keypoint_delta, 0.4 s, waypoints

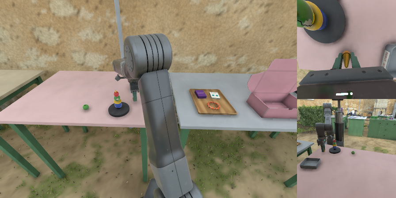R -86 474 656, 0 100 0, -20 0 98, 25. Base. Camera 510, 0 59 80, 100 0 0

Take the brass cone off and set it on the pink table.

R501519502497500510502500488 B500500500
